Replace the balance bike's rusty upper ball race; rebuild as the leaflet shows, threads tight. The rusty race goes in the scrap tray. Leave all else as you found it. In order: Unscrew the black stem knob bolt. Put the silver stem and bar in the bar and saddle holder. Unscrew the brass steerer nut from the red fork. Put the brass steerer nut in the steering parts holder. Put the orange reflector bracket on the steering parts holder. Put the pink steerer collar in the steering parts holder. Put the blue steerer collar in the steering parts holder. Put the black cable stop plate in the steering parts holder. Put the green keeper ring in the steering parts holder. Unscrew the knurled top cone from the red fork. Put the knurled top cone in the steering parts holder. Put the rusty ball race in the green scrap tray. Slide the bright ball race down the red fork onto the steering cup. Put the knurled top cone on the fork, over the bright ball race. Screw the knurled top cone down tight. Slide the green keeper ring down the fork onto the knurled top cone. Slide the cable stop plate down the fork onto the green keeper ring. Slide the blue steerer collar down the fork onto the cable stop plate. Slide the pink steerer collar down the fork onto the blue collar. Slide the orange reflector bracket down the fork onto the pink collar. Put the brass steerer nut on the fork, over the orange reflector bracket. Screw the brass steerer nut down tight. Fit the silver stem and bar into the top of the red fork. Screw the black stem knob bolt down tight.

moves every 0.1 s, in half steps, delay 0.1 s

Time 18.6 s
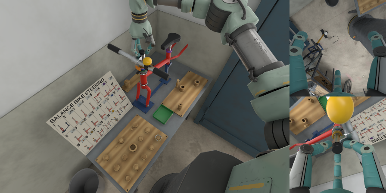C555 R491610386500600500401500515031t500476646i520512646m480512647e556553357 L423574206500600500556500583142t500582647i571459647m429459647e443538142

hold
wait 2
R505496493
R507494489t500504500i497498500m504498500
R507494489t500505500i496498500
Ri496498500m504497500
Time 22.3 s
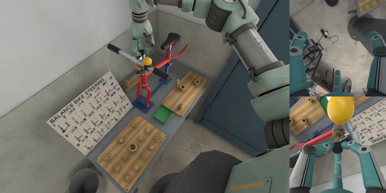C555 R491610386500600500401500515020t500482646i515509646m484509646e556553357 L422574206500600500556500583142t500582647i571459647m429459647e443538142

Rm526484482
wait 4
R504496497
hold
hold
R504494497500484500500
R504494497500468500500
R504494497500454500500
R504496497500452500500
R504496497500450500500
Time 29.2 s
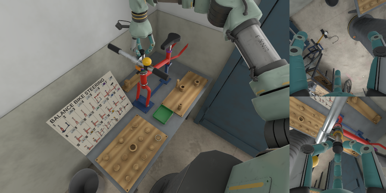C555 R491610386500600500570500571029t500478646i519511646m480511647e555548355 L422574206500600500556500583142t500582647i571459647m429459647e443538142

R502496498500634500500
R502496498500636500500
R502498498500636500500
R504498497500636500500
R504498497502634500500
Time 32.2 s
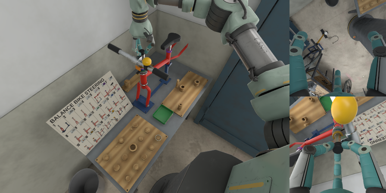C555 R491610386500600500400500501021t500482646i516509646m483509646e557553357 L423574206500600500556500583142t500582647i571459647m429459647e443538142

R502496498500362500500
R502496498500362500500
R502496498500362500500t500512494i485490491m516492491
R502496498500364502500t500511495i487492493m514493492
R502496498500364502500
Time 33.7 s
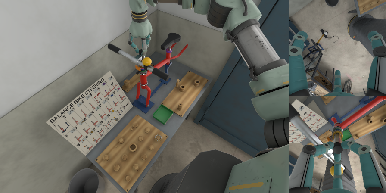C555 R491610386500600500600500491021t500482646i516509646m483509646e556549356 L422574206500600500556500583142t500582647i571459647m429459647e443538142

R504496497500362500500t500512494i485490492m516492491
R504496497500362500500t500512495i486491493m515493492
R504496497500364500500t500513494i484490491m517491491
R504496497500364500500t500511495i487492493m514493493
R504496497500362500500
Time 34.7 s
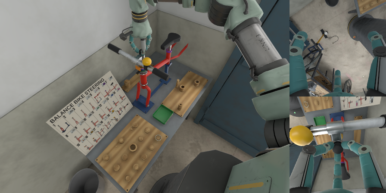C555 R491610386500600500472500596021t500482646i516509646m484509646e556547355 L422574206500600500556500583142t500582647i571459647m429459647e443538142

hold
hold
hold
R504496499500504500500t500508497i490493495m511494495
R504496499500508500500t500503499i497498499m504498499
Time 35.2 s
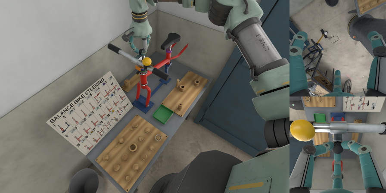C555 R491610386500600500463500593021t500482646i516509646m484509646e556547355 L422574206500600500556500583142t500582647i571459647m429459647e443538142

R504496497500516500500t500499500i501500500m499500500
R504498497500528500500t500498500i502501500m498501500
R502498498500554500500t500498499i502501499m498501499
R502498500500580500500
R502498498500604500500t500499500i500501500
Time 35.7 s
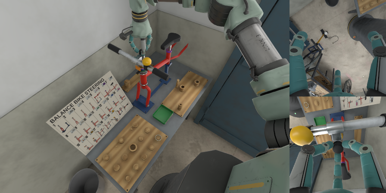C555 R491609386500600500484500599026t500479646i519510647m482511646e555547355 L423574206500600500556500583142t500582647i571459647m429459647e443538142

R504498497500620500500i500501500m499500500
R504498497500630500500e492500497
R504498497500634500500t500499500i501501500
R502496498500636500500
R502498498500636500500m499501500
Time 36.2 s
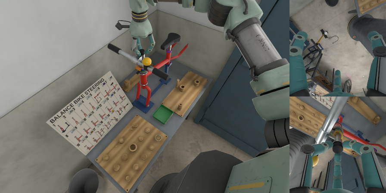C555 R491609386500600500568500573028t500478646i520511646m481511646e555547355 L423574206500600500556500583142t500582647i571459647m429459647e443538142

R502498500500636500500
R504498499502636500500m499501501
R504498497502636500500t500499501
R504496497500634500500
R504496497500634500500
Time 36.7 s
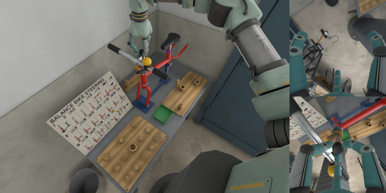C555 R491610386500600500598500480030t500477646i520511647m480512647e555548355 L422574206500600500556500583142t500582647i571459647m429459647e443538142

R504496497500636500500
R502498498500636500500
R502498498500636500500
R502498498500636500500
R504498497500636500500
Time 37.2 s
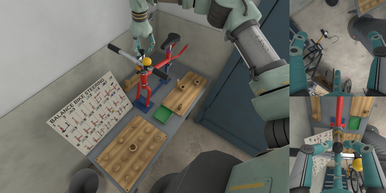C555 R491609386500600500536500407031t500477647i520511647m480512647e556549356 L423574206500600500556500583142t500582647i571459647m429459647e443538142

R504498497500634500500
R504498497500634500500
R502498498500634500500
R502498498500636500500
R502498498500636500500
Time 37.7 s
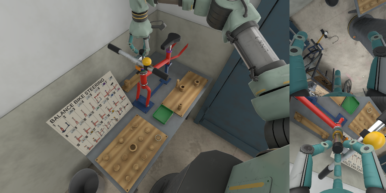C555 R491609386500600500448500414031t500477647i520511647m480512647e556551356 L423574206500600500556500583142t500582647i571459647m429459647e443538142

R504498497500636500500
R504496499500636500500
R504496497500636500500e492502497
R502496498500636500500
R502498498500628500500t500505500i496498500m504498500
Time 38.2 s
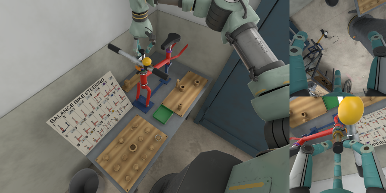C555 R492609386500600500400500509031t500477647i520511647m480512647e556552357 L423574206500600500556500583142t500582647i571459647m429459647e443538142

R502498498500596500500t500506500m505497500
R504498499500556500500t500506500i496498500
R504498497500518500500t500501500i495498500m505497500
R504498497500492500500t500505497i495497497m505496497
R502498498500462500500t500511495i487493493m513492493
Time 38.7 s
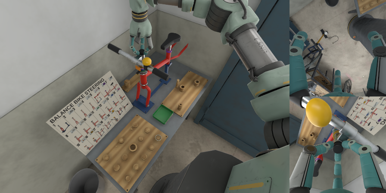C555 R492609386500600500419500558024t500481648i518510647m483510648e556553357 L423574206500600500556500583142t500582647i571459647m429459647e443538142

R502498498500434500500t500517492i480489488m520488488
R502496498500402502500t500517492i480488488m521488487
R502496498500380502500
R502496500500368500500
R502496498500364500500
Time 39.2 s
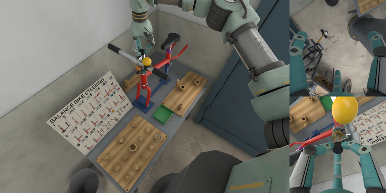C555 R492610386500600500400500501020t500482646i516509646m484509647e556552357 L423574206500600500556500583142t500582647i571459647m429459647e443538142

R502496498500364500500
R502496498500364500500
R502496498500362500500
R502496498500362500500
R502496498500362502500
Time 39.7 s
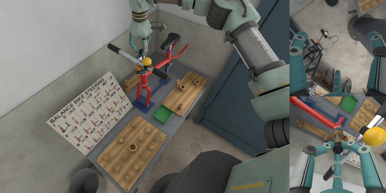C555 R491610386500600500447500415020t500482646i516509646m484509647e556551356 L423574206500600500556500583142t500582647i571459647m429459647e443538142

R504496497500364502500
R504496497500364502500
R504496497500362500500
R503496496502362500500
R503496496502362500500
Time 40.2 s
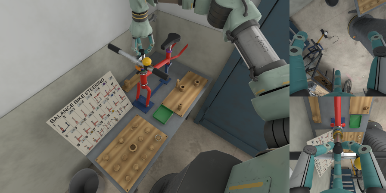C555 R491609386500600500545500411020t500482646i516509646m484509647e556549356 L422574206500600500556500583142t500582647i571459647m429459647e443538142

R504496497500364500500
R504496497500364500500i482488489m521490488
R504496497500362500500
R504496497500362500500
R504496497500362500500
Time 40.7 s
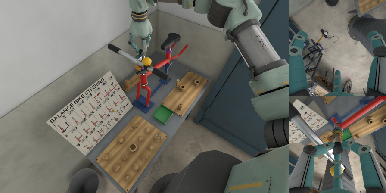C555 R491609386500600500600500492020t500482646i516509646m484509647e556548355 L422574206500600500556500583142t500582647i571459647m429459647e443538142

R504496497500364500500
R504496497500364500500
R504496497500364500500
R504496497500362500500
R504496497500362500500
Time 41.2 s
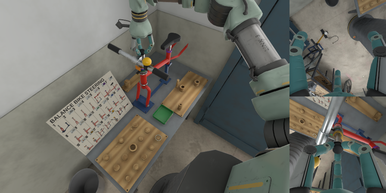C555 R491609386500600500559500581020t500482646i516509646m484509647e555547355 L422574206500600500556500583142t500582647i571459647m429459647e443538142

R504496499500362500500
R504496499500368502500
R504496499500398502500
R504496497500432500500
R504498497500466500500
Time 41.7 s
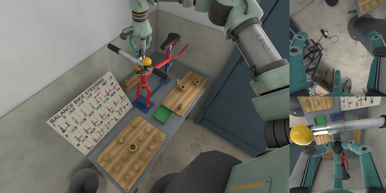C555 R491609386500600500476500597020t500482646i516509646m484509647e556547355 L422574206500600500556500583142t500582647i571459647m429459647e443538142

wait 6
R504498499
hold
hold
R504498499502504500500t500512494i485492492m516492491
R504498499502508500500t500504499i495497498m506497498
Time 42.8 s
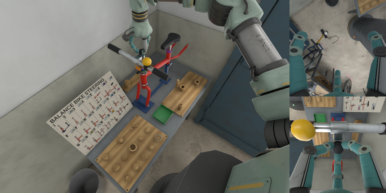C555 R491609386500600500462500593020t500482646i516509646m484509647e555547355 L422574206500600500556500583142t500582647i571459647m429459647e443538142

R504498499500516500500t500499500i501500500m499500500
R504498499500528500500t500498500i502501500m498501500
R502500498500554500500t500497500i502502500m497501500
R502498498500578500500m497501500
R502498498500604500500t500498500m498501500
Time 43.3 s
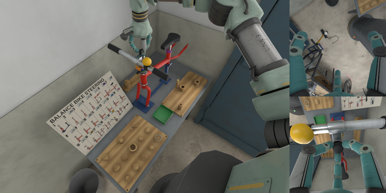C555 R492609386500600500473500596025t500480647i519510647m483511647e555547355 L422574206500600500556500583142t500582647i571459647m429459647e443538142

R504496497500622500500
R504498497500632500500
R504498497500634502500t500499500
R502498498500634500500e492502497
R502498500500636500500
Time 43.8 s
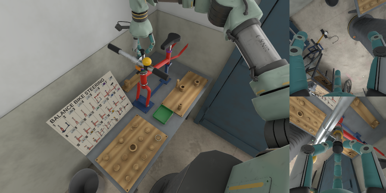C555 R492609386500600500552500585029t500478647i520511647m481512647e556548355 L423574206500600500556500583142t500582647i571459647m429459647e443538142

R502496498500636500500
R502498498500636500500
R504498497500636500500
R504498497500636500500
R504496497500636500500
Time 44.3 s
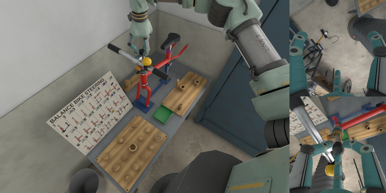C555 R491610386500600500600500491030t500477647i520511647m481512647e556548355 L422574206500600500556500583142t500582647i571459647m429459647e443538142

R504496497500636500500
R502496498500636500500
R502498498500636500500
R502498498500636500500
R502498498500636500500
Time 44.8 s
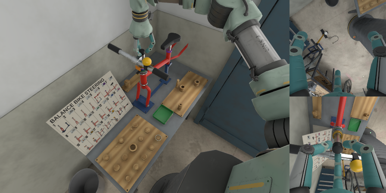C555 R492609386500600500544500410030t500477647i520511647m481512647e556549356 L423574206500600500556500583142t500582647i571459647m429459647e443538142

R504498497500634500500
R504498497500634500500
R504498497500636500500
R502498500500636500500
R502498498500636500500e488504498
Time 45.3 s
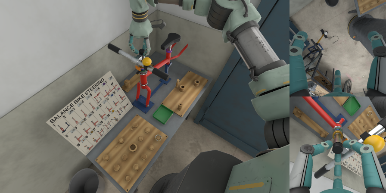C555 R492609386500600500448500415030t500477647i520511647m481512647e556551356 L423574206500600500556500583142t500582647i571459647m429459647e443538142

R502498500500636500500
R504496497500636500500
R504496497500636500500
R504498497500636500500
R504498497500628500500t500505500i496498500m504497500
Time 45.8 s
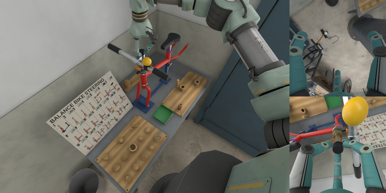C555 R492609386500600500400500499030t500477647i520511647m481512647e556552356 L422574206500600500556500583142t500582647i571459647m429459647e443538142

R504498499500596502500t500506500m505497500
R502498498500556502500t500506500i496498500
R502498498500518500500t500503498i496498498m504498498
R502498498500494500500t500508496i488494494m511493494
R502498498500462500500t500514492i481490489m518488489
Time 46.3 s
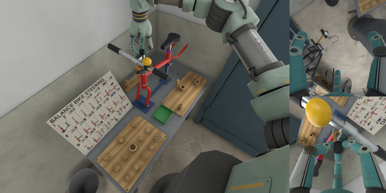C555 R492609386500600500419500559023t500481647i518510647m483511647e557553357 L423574206500600500556500583142t500582647i571459647m429459647e443538142

R502496498500434500500t500516492i479489488m519487488
R504496497500402500500i481489489
R504496497500380500500m520489488
R504496499500368500500
R504496499500364500500
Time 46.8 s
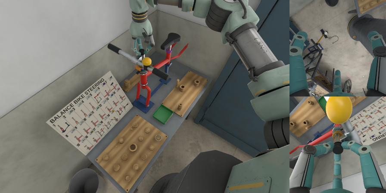C555 R491610386500600500401500512021t500482646i516509646m483509646e556552357 L422574206500600500556500583142t500582647i571459647m429459647e443538142

R502496498500364500500
R502496498500364500500
R504496497500362500500
R504496497500362500500
R504496497500362500500
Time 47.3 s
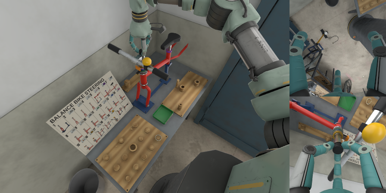C555 R492610386500600500438500422021t500482646i516509646m484509646e556551356 L423574206500600500556500583142t500582647i571459647m429459647e443538142

R504496497500364500500
R504496497500364500500
R504496497500362500500
R504496497500362500500
R504496497500362500500
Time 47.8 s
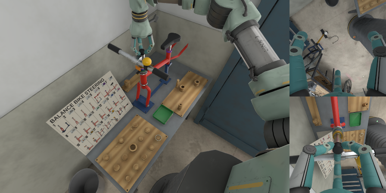C555 R491610386500600500535500406021t500482646i516509646m483509646e556549356 L422574206500600500556500583142t500582647i571459647m429459647e443538142

R504496497500364500500m521490488
R504496497500364500500
R504496497500362502500
R504496497500362502500
R504496497500362500500
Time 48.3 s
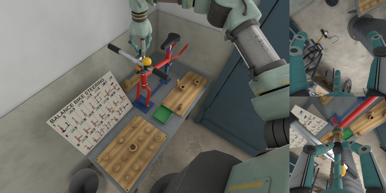C555 R491609386500600500598500481021t500482646i516509646m484509646e556548355 L422574206500600500556500583142t500582647i571459647m429459647e443538142

R504496497500364500500
R504496497500364500500
R504496497500362500500
R504496497500362500500
R504496497500362500500
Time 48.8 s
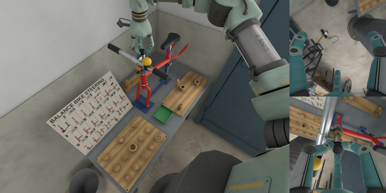C555 R491609386500600500568500574021t500482646i516509646m484509646e555548355 L422574206500600500556500583142t500582647i571459647m429459647e443538142

R504496499500364502500
R504496499500368502500
R504496499500398502500
R504496499500432500500
R504496499500466500500
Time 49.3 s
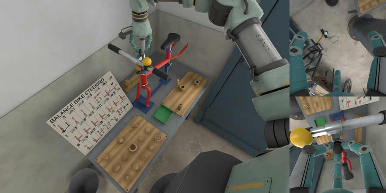C555 R491609386500600500477500597021t500482646i516509646m484509646e556547355 L423574206500600500556500583142t500582647i571459647m429459647e443538142

hold
hold
hold
R504496497500504500500t500511495i486491493m516493492
R504496497500508500500t500504499i495497498m506497498
